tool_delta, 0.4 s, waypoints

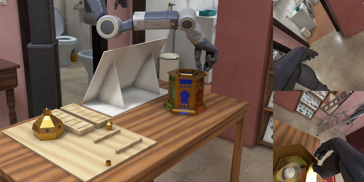R 280 369 1355, 0 100 -2, 85 1 53, 17, tips 14 31 124, 23 63 126, 7 62 125, -10 40 66, -21 39 59. L -97 199 2168, 0 100 0, -48 0 -88, 96, tips 15 12 123, 21 -106 124, 4 -106 125, -13 -107 122, -28 -104 102. Base. Camera 553, 0 33 94, 100 -1 0

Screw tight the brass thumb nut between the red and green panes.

R498500506499501417499t500500500i500500500m500500500l500500500 L500500500
